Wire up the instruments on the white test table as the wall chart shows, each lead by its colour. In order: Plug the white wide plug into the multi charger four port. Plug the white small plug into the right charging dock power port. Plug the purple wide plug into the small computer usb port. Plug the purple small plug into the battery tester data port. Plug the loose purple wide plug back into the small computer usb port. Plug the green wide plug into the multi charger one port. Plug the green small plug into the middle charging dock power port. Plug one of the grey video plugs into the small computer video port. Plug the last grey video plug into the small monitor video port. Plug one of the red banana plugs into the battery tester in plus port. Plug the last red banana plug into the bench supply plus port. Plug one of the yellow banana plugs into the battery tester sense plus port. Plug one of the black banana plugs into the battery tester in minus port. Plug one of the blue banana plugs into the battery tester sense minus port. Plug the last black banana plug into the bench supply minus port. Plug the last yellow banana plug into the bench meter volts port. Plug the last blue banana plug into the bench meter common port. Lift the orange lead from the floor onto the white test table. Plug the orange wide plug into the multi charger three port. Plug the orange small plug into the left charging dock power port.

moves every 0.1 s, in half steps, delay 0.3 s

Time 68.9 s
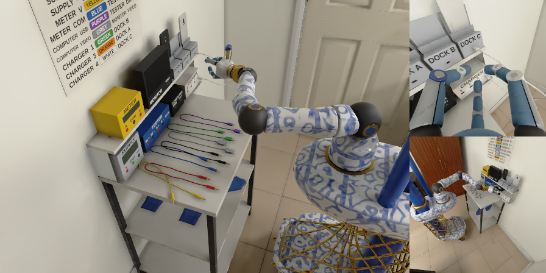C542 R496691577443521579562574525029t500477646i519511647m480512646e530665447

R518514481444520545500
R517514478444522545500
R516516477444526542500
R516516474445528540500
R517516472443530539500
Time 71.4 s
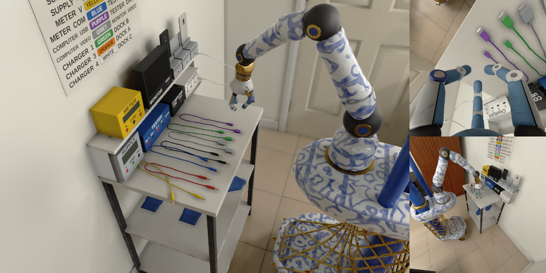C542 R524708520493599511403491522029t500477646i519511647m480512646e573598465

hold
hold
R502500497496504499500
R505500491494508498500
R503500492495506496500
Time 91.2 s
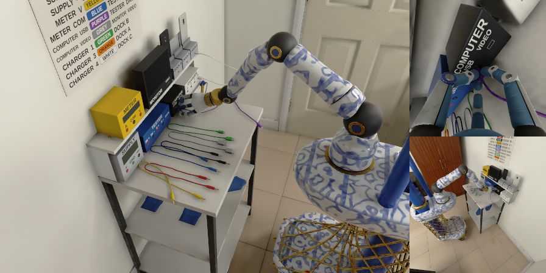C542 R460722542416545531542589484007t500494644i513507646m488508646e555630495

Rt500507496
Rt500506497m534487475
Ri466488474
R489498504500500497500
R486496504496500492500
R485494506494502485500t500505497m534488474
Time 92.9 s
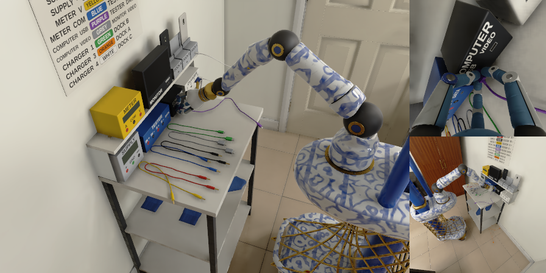C542 R458721542423556530552583479006t500497642i513508646m487508646e556629495

R511494496t500489502i505503500m496503499
R516490492t500488504m495503500
R523486490t500490503i503501501m497502501
R529482490500498500500t500494502i500499501m500500501
R533478491506490499500i498498500m502499500
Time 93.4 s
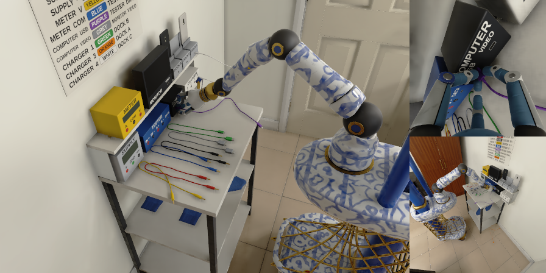C542 R459721542423556530552583479015t500491643i516510646m484510646e557628494

R540476491511480499500e542470515
R553472491519470495500m501499500e554468522
R565468493526460493500
R567472492533454491500
R568478495536452487500
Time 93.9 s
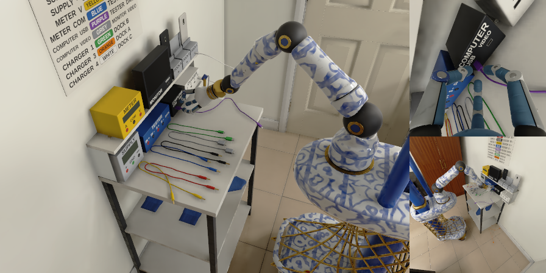C542 R467716539421555527553583486025t500480646i518510647m482511647e563621494

R564484497537450486500
R561486500540448486500
R558488501542446482500
R557488499543444481500
R557488499543442481500
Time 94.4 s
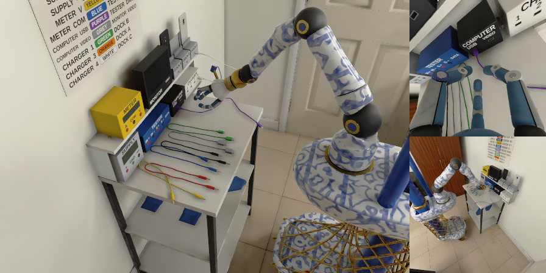C542 R484709537418557512557575533024t500480646i518510646m482510647e576612497

R560488502543442481500
R557488502542440480500
R557490499541438477500
R557490502540438476500
R557488502539438477500
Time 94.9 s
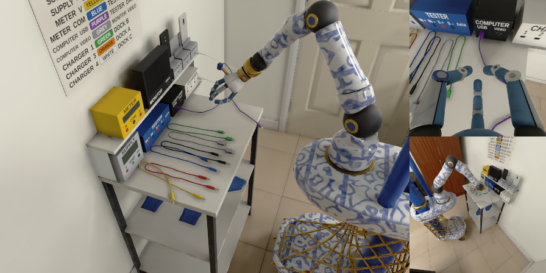C542 R499707537426567498537544582024t500480646i517510646m482510647e583606494

R556490504537438476500
R553490504536436475500
R552490506534436473500
R552492503532436472500
R550492504529436470500
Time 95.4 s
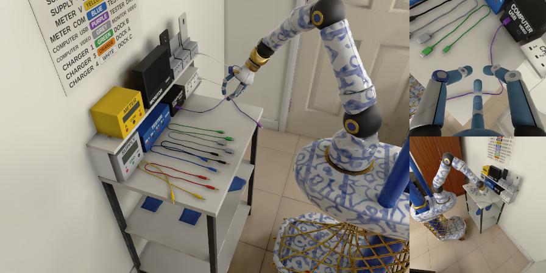C542 R515705536444582489490506599024t500480646i517510646m482510647e585602490

R549492506529434467500
R549494506527434466500
R547494505523436465500
R539494506518446468500
R529496505513456474500
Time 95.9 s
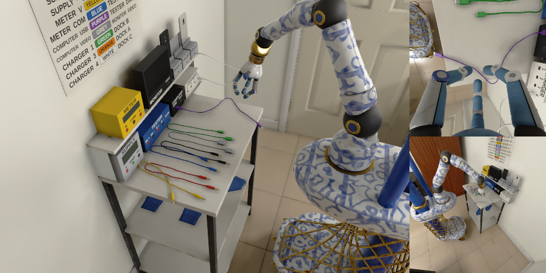C542 R530703537472596491437489577024t500480646i517510646m482510647e585600485

R520496503509470482500
R513498503504482488500
R506498502502492494500
R502500501
hold
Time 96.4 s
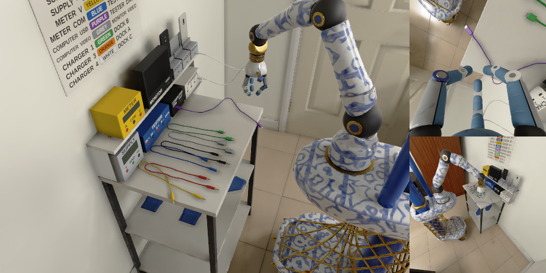C542 R540702538496600499409497542024t500480646i517510646m482510647e583599482

hold
R501504498494502501500
R505510497488508503500
R509520495478514505500
R515530491468520508500
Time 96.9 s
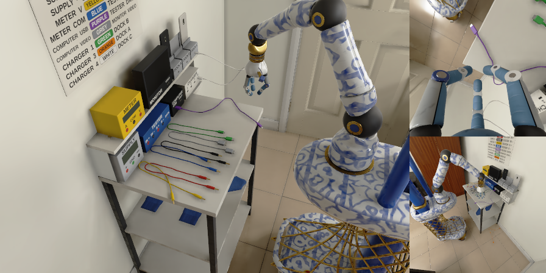C542 R541702539500600500407500537024t500480646i517510646m482510647e582599481

R519536489461526510500
R520538488458528510500
R520540488457528509500
R520542488456528511500
R523542487457528512500
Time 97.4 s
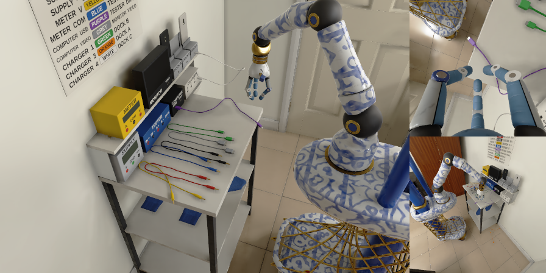C542 R543707537495598482412504547024t500480646i517510646m482510647e583604490

R523540487458528510500
R518536487463524509500
R513530490468520508500
R511520493479514507500
R507512495486510504500
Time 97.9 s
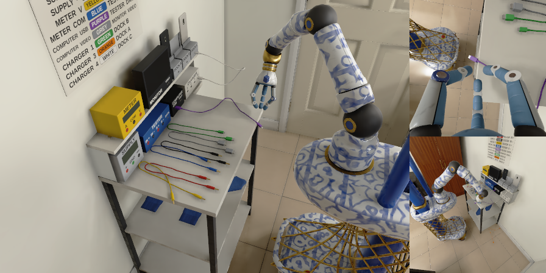C542 R549718532476581447427521565024t500480646i517510646m482510647e586615507

hold
hold
hold
R502506491508506506500
R502512484516514512500
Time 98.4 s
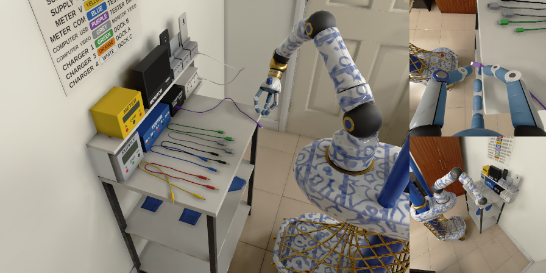C542 R550723530466569437434530568024t500480646i517510646m482510647e590623514

R502516476522520517500
R498520473525524520500
R496524473525522517500e527470483
R493526477520518513500e519482489
R489526478512512507500
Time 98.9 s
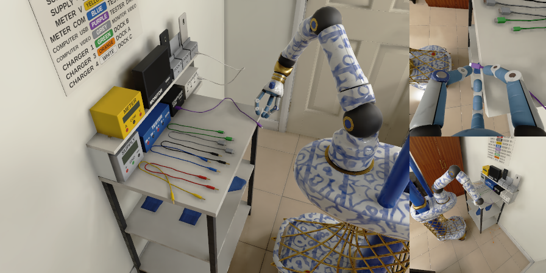C542 R550725528455572447438518576024t500480646i517510646m482510647e594617511

R487522484
R489516491502500501500
R492510494
R497504498
R498502499
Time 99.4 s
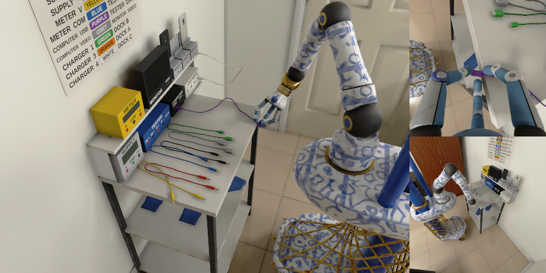C542 R547732522441573464448500586024t500480646i518510646m482510647e598614510

hold
hold
Ri500501501
Rt500504500m505497500
hold
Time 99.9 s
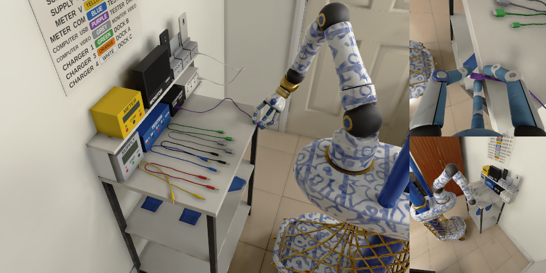C542 R546733522441572464448500585024t500480646i518510646m482510647e597615510

Rt500505500m505497500
R497502500498500499500t500505500m505497500
Rt500505500m505497500
Rt500505500m505497500
R500500500t500502499i496498499m504498498
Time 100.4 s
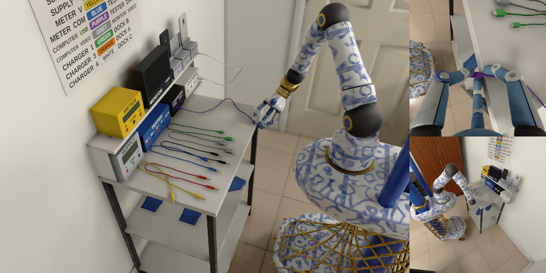C542 R546733522441572464448500585018t500485646i518510647m487508647e597615510

Rt500506497i490495496m509495495
Rt500506497
hold
R500502500
hold
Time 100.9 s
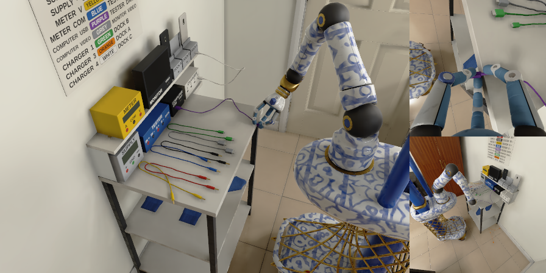C542 R546733522441572464448500585013t500488647i518510647m490506647e597615510

hold
hold
R502494501501500498500
R504488501502498497500
R508484503509490492500i494498498
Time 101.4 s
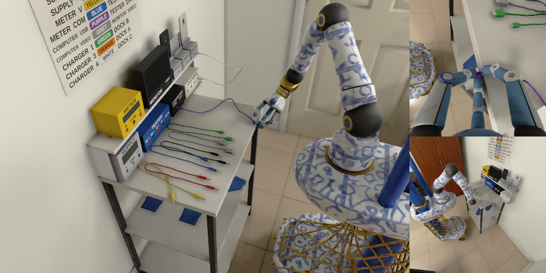C542 R546733522441572464448500585012t500488646i517508646m491506647e597615510

R509484507517482485500t500504498i497500499m505496497
R513486513525476479500i497500499m506496497
R516488515529472477500
R517492514530470475500i496499499m507495496
R519496515528470474500t500505498
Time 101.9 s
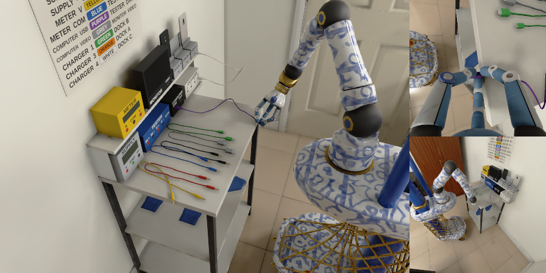C542 R548730523450580466441497580009t500489646i514506645m491506647e595611506

R519498515528470474500i495499498m508494496
R517500514528468474500
R518504509530468472500
R519506508531470474500
R518506507529474477500
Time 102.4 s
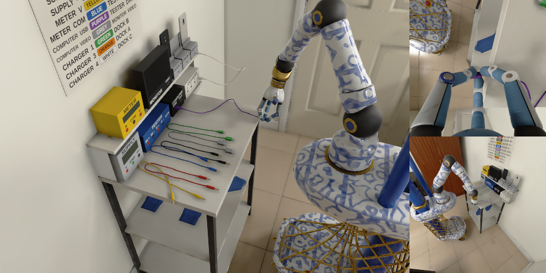C542 R553729527474594477422493563008t500489646i513506645m491506647e588605496

R516508502523478480500
R516510500514486486500
R515510497506494492500
R510506497i496499499m507495496
R504502498t500504498i497500499m506496496
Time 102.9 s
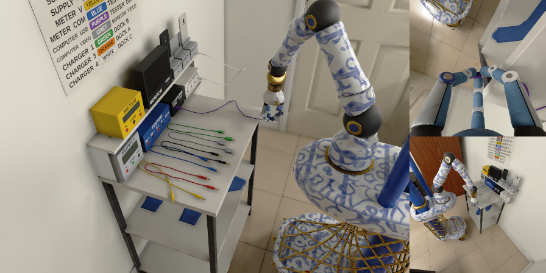C542 R559731529498600499408499539008t500489646i513506645m491506647e580603487

hold
Rm506495497
hold
Rt500502499i498500500m503497498
R500500500502500501500t500496500i501502501m498500499
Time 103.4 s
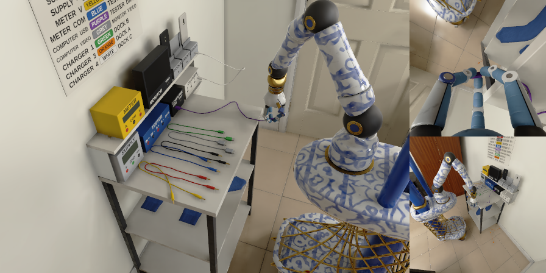C542 R561732529500600501407500538009t500489646i513506645m491507647e579603486

R500500500500500503500t500492500i504504501m493503499
R500498500502500504500t500491500m492504499
R497496500502500507500i504503500
R496494499503500510500i502501500
R496490499504500514500
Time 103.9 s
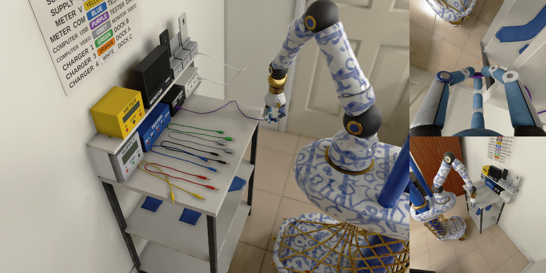C542 R561733529499600501407499538014t500485646i514508646m488507647e579603486

R496490499508498516500
R494490498508498519500t500501500
R494490498506500518500
R496492499504500511500
hold
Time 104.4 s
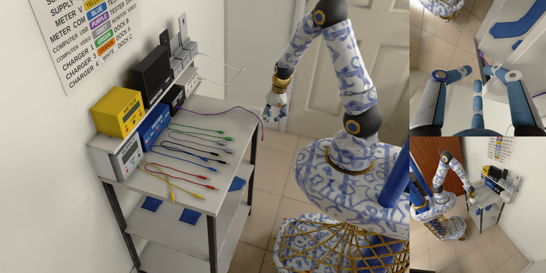C542 R559731529488599506408487537026t500479646i518510646m482511646e585600486

hold
hold
hold
hold
hold
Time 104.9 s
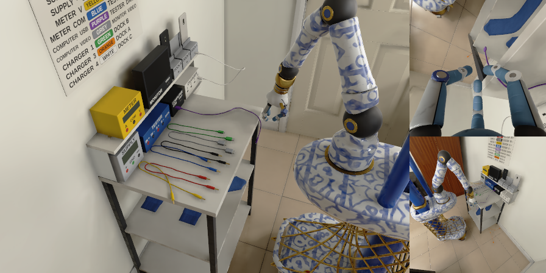C542 R558729529481598508409480536025t500480646i518510646m482511646e591598487

hold
R504508498502498501500
R509518495503496502500
R517538491506494505500
R523554487509490507500
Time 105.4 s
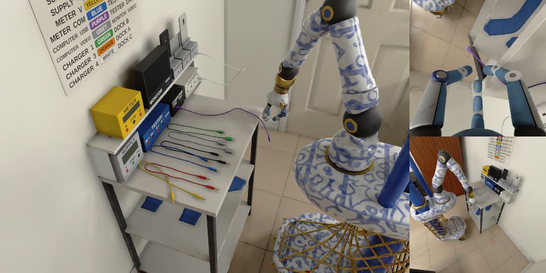C542 R558729529481598508409480536025t500480646i518510646m482511646e591598487

R526556487511490506500
R522546489508490506500
R513532490506492505500
R509520495505496504500
R505510497
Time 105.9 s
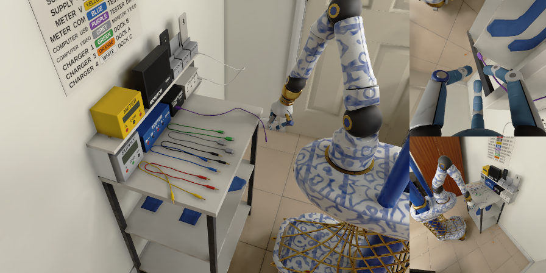C542 R563741526476596513408473528025t500480646i518510646m482511646e600604499

hold
hold
hold
hold
hold
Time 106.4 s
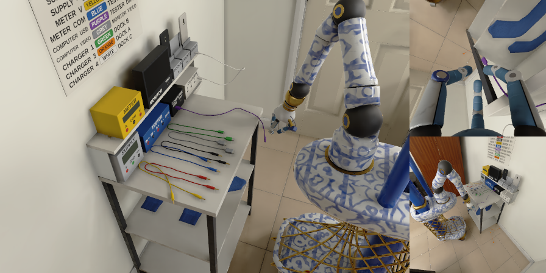C542 R564745525474595515408471525025t500480646i518510646m482511646e606608506

hold
hold
R492510501499500507500
R484522500497502513500
R479532504496504517500
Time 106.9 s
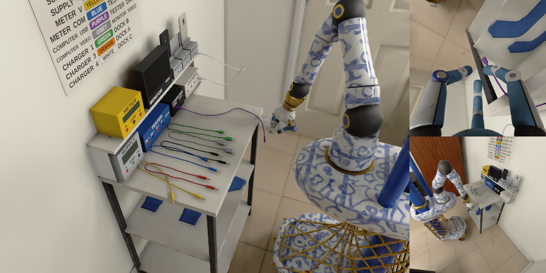C542 R565745525474595515408471525025t500480646i518510646m482511646e607608506

R476536504495504519500e566568558
R475538503496502517500
R478538503497502513500
R480536502
R485530503500500503500
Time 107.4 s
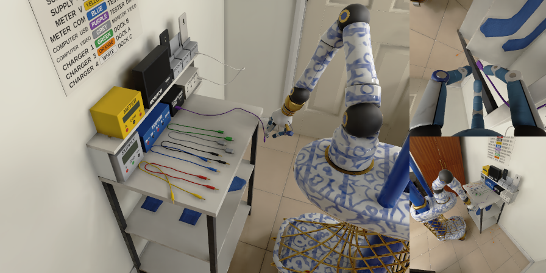C542 R560752526463592513413460528025t500480646i518510646m482511646e616619516

R490520503
R496512502
R497506500
hold
hold
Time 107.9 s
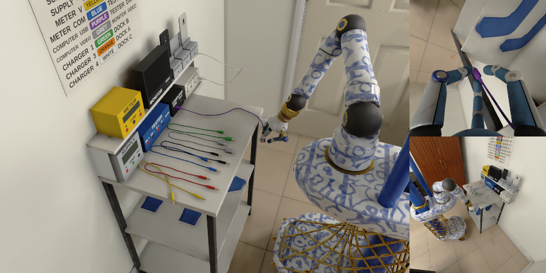C542 R555759527459590512414457529025t500480646i518510646m482511646e619630523

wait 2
R502498501503510500500t500502500i498499500m501499500
R503498500503516500500t500505500i496498500m503498500
R503498500503512500500
Rt500505500i496498500m503498500
Rt500505500i496498500m504498500
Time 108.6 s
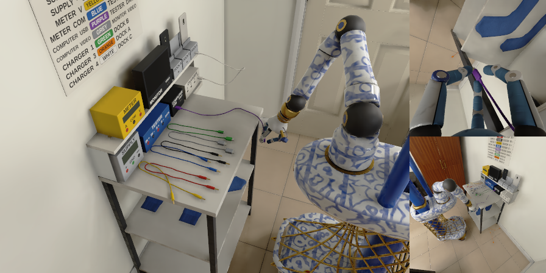C542 R555760527459590514415457531024t500480646i518510646m482511646e619631524

Rt500505500i496498500
Rt500505500i496497500m504498500
Rt500505500i500500499m499500500
Rt500505500i500501500
Rt500502499i495497498m505497498
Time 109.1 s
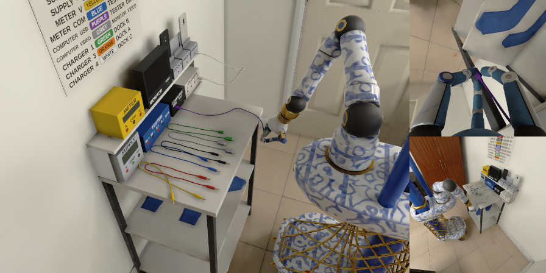C542 R556760527460590517417456535012t500488647i513507647m486508647e619632524

Rt500504497i491495496m509495496
Rt500503497
Rm507497497
hold
hold
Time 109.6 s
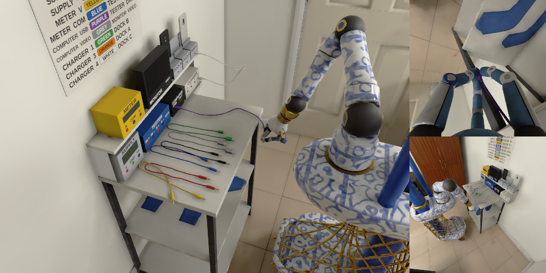C542 R556760527460590517417456534007t500493646i511506647m487507646e619632524

R512490502498508499500t500504498i491497496m509496496
R528478507497520498500t500507496i486494493m513494493
R552462516497538495500i486494492m514494493
R569450522498554493500t500507496e524438457
R573442527499566494500
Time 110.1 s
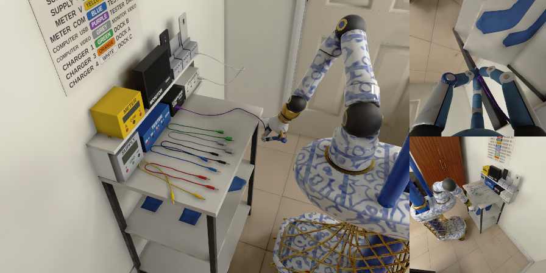C542 R557758527461590518418457538006t500493645i511505646m487506646e619631523

R566440532501572498500
R548440539505574504500
R532438541509574507500e497454459
R517434539514572511500e491460463
R504432537517570514500e485466465
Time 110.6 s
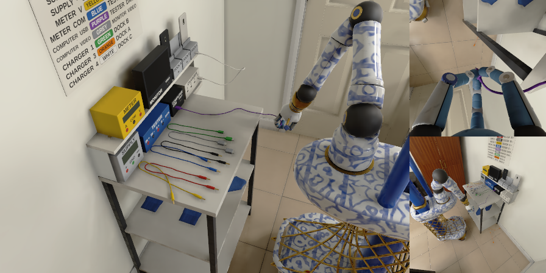C542 R574745535478591534448460576005t500494645i511504646m487506646e624616512

R487428533521568519500e479470468
R470426528521564525500t500507496i486494492m514494492e477474471
R453428521523556532500
R440434514523550536500
R425442507518540542500
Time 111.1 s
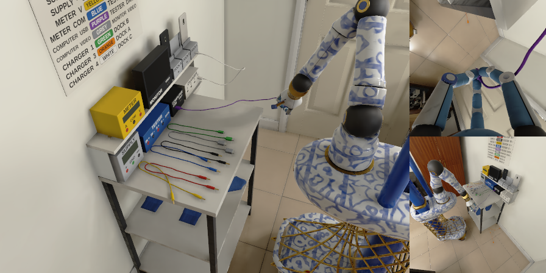C542 R576726545494584555509446584005t500494645i511504646m487506646e622605502

R415450501514532547500e483504505
R404462492509526550500e487516520
R396474489503524554500e485524532
R388484483495520560500e485534542
R382490478489518565500e489544550
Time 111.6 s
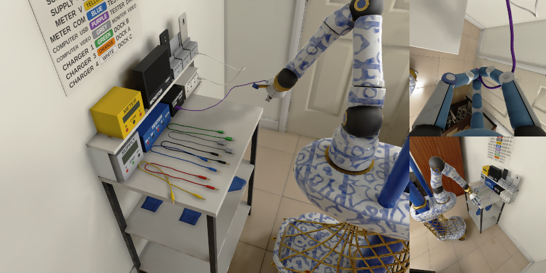C542 R557710547490572568559449563005t500494645i511504646m487505646e616602499

R379496475480518566500e488556557
R376502473473516566500e487568561
R376504470469516565500e482580565
R378508467466516565500e479590565
R381510467462514564500e475600560
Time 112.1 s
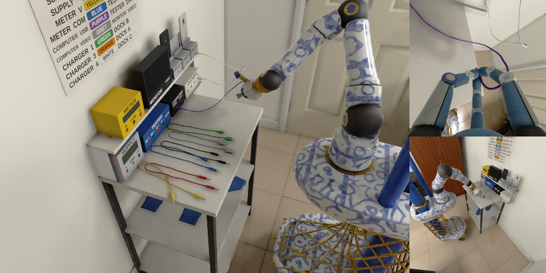C542 R526707541465567565586497550005t500494645i511504646m487505646e611612510

R379512465459514562500e472610554
R378518464455512559500e464624548
R378524464454510558500e460636540
R381534464454510558500e455650528
R382542465454508555500e452658513
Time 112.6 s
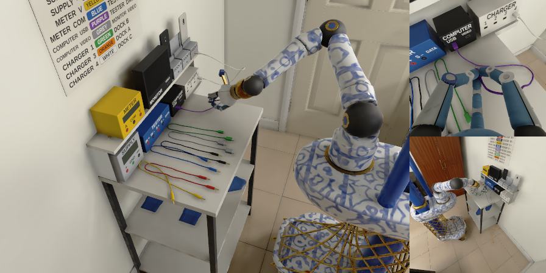C542 R494709532438561550577558526005t500494645i511504646m487505646e604635525

R396546471461506548500
R419544479472504539500
R446532488482502526500
R467520494490500515500
R484510498
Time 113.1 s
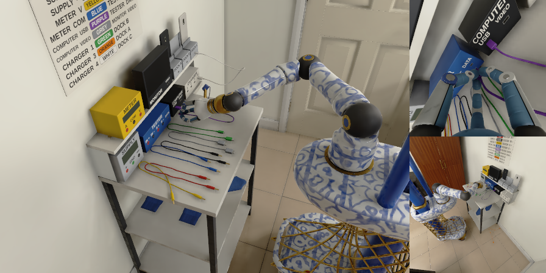C542 R466717524419547536547588493005t500494645i511504646m487505646e591671530

hold
R500500500500500503500
hold
hold
R496504502503500502500
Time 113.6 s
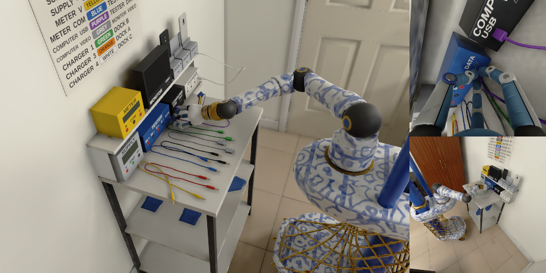C542 R457721523414539533536592484005t500494645i511504646m487505646e587683528

R493508505505502504500
R491508505505502504500
R491504505505502504500
R491502505
R492502504
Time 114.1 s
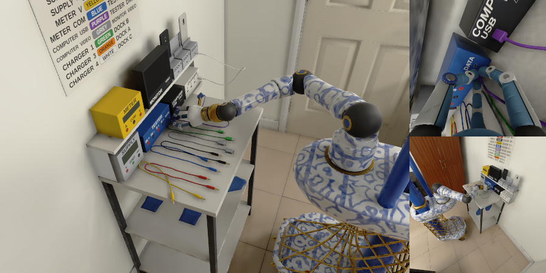C542 R456722523414537535533593485005t500494645i511504646m487505646e587686528

R493500502
R493498502
R493498502
hold
hold
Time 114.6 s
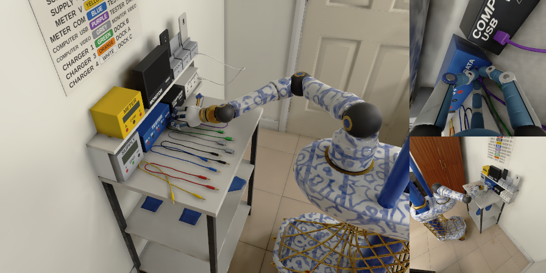C542 R455723524413535536532594486004t500494645i511504646m487505646e586688527

R492500504t500512493i479490486m521490487
R488500506500498500500t500516490i475487482m525487483
R487500507i474487481m526487482
R488500506500496500500t500511493
R488498506t500508494m523491484
